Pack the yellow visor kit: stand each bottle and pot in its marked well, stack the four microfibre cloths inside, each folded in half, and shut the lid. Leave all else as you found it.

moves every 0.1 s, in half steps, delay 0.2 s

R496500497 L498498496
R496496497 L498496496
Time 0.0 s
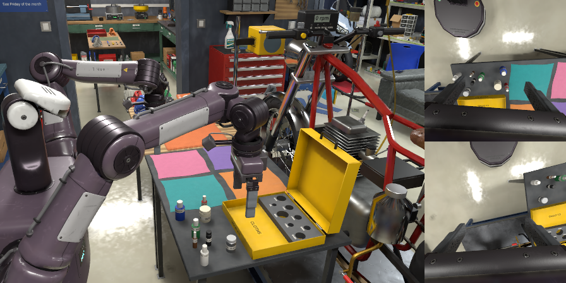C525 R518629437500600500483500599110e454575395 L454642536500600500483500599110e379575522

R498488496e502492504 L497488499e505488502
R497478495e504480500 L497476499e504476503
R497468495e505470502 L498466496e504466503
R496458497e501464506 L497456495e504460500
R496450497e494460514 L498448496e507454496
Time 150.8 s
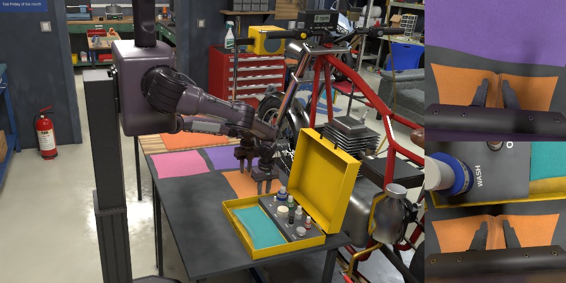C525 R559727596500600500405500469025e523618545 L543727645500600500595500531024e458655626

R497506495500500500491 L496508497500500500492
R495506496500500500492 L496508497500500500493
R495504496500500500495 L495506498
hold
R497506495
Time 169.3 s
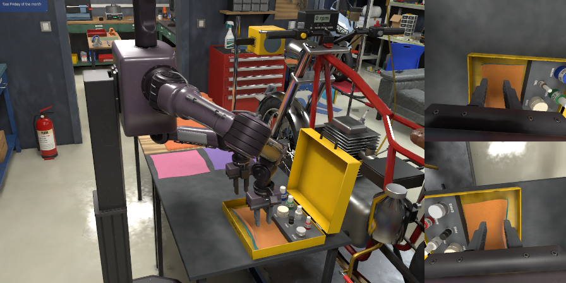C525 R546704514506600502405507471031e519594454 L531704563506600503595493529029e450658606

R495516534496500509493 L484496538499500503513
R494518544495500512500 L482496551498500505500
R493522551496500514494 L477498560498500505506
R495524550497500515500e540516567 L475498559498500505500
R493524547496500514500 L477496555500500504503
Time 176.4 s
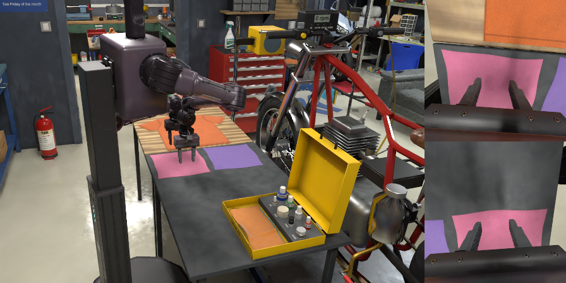C525 R472711637500600500405500469050e520615587 L457711686500600499595500530050e391656627

R494542506 L491542505
R496538502e486528494 L496538500
R499534498 L497534499
R498526496 L499524498
R498518496 L499516498
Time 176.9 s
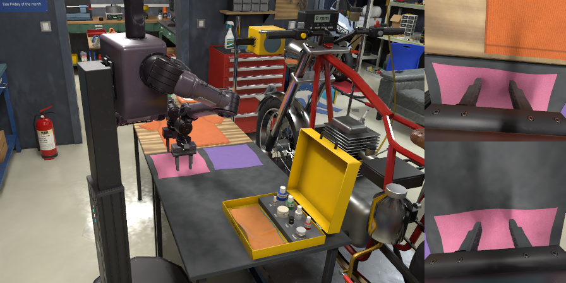C525 R469723640500600499405500469050e514622590 L454723689500600500595500530050e387656632

R499508498
hold
L501498497
hold
hold
hold
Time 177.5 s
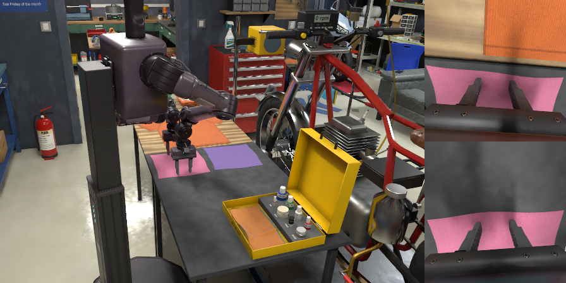C525 R469727640500600500405500469050e512624590 L454727689500600500595500530050e385656634

R500500496 L500498496
R502500495 L502498495
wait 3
R499500498 L499500498
R501502497501500502500 L498502496
R501504497 L496502497
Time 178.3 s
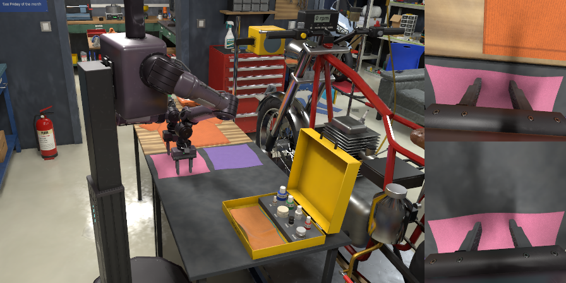C525 R470727640500600500405500469050e513624589 L454727689500600500595500530050e385656634

R501506497 L496502497503500501500
R499506498 L499502498
R499508498 L499504498500500500500
L499506498
hold
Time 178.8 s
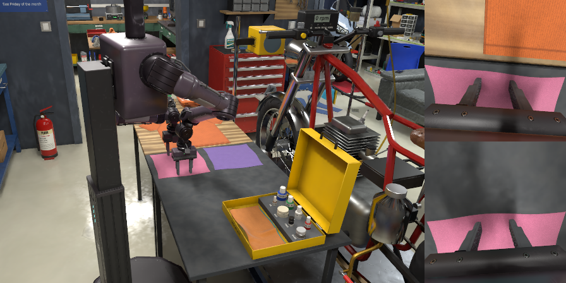C525 R470727640500600500405500469050e513624589 L454727689500600501595500530050e384656636

R499506498
L499504498
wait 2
R499506498500502500490 L499504498500500500490
R499506498500502500490 L499504498500500500490
R499504498500500500490 L499504498500500500490
hold
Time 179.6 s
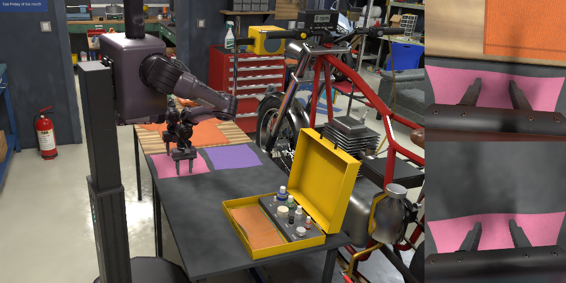C525 R470727640500600500405500470050e513624589 L454727689500600501595500530050e384656636

R499506498500500500490 L498504496500500500490
R499506498500500500490 L498504496499500498490
R499506498502502499490 L498504496499500498490
R499506498503502501490 L499504498500500500490
R501506497501500502490 L501504497500500500490
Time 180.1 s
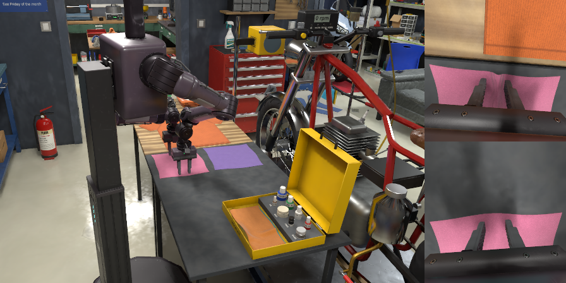C525 R470727640500600500405500469033e513624589 L454727689500600501595500530033e384656635

R501506497500500500490 L502504499500500500490
R501506497500500500490 L499504498500500500490
R499506498500500500490 L499504498500500500492
R499506498500500500490 L499504498500500500493
R498506496500500500492
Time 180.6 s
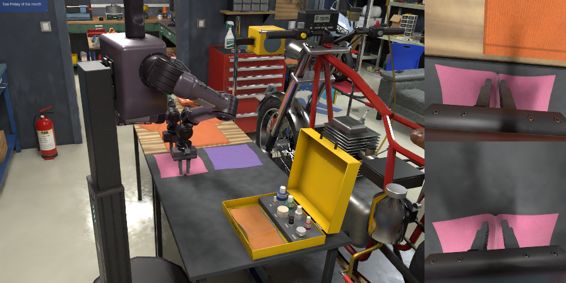C525 R470727640500600500405500469024e513624589 L454727689500600501595500531015e384656636

R498506496500502500492 L496504497498500501495
hold
R501506497500500500500 L496506497500500500500
hold
hold
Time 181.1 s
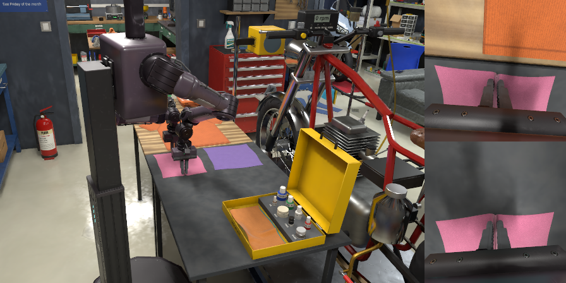C525 R470727640500600500405500470006e513624589 L454727689500600500595500531006e384656636

hold
L496504497
hold
L496506497
hold
hold
L496504497
hold
hold
L496506497
hold
hold
hold
L496504497
hold
hold
L496506497
hold
hold
hold
L496504497
hold
hold
L496506497
hold
hold
hold
R499508498 L496504497
hold
R499506498
L496506497
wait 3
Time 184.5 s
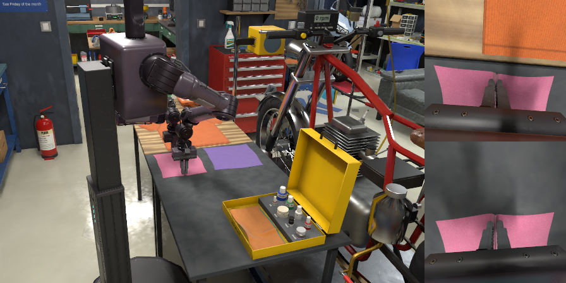C525 R470727640500600500405500469006e513624589 L454727689500600501595500531003e384656636

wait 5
Le503500489
R499502498 L496502497
R501494497 L495496496
R501484497500500500495 L496484497
R498474496 L496474497
R498466496 L498464496
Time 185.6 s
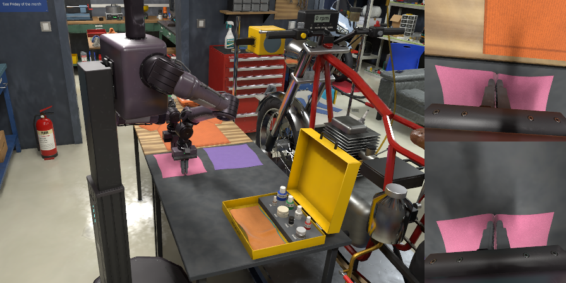C525 R470726640500600500405500469005e513624589 L454727689500600501595500531003e384656634

R498458496 L500458496498500501500
R499452498 L501452497
R502448499 L501448497
R507448496502500499500e516464505 L504446495
R512448493501500497500e521448509 L511446494501500497500
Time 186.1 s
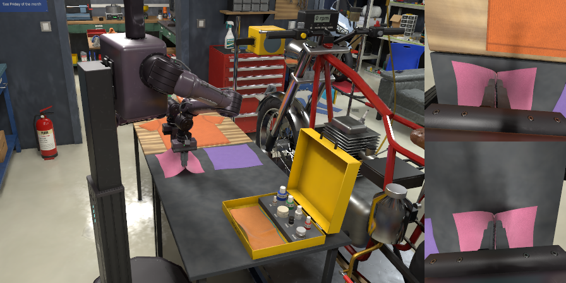C525 R470717640500600500405500469003e516621588 L454717689500600500595500531003e387656630

R521450493501498493500e521436514 L520446491502498492500e510500493
R532452492505496488500e520424517 L530448489504496486500e501500497
R539454488506496486500e519424510 L535454488504496486500e496500505
R541458487504498486500e515442499 L535460488504496486500e498502508
R539464488502498487500e514460493 L532464488505498488500e501502506
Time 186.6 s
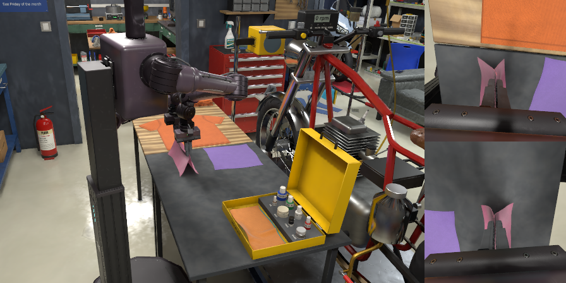C525 R476701639506600503406507468003e521605591 L459701687507600502594493532003e389655626

R536468490503498489500e511460494 L530468489503498489500e503502505
R529470491504498491500e506452499 L527470490503498489500e503502505
R525474491502498492500e504458500 L520474491502498492500e503504505
R521478493501498493500 L516478492503498494500e504504507
R518482495501498493500 L515482494502498495500e504502507
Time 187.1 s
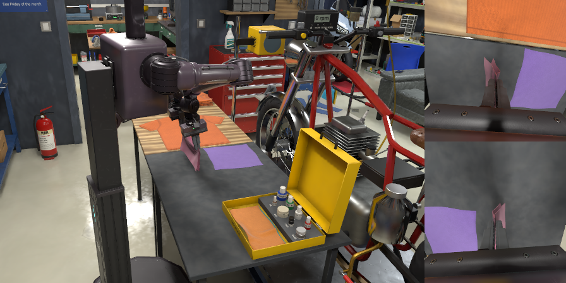C525 R486692636516598507408518466003e525591590 L468692685517598506592482534003e388655628

R513486495502498495500 L512486493502498495500e505502504
R509490495 L508490494e504502503
R504494495 L503494496e504502503
R501496497 Le504502503
hold
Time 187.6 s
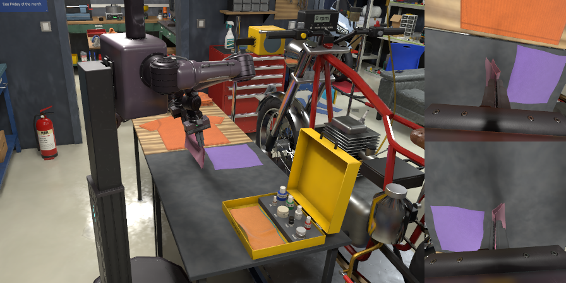C525 R490688636520598508409522465003e526586589 L471688683520598508591478535003e388656629

hold
L499498498
hold
hold
hold
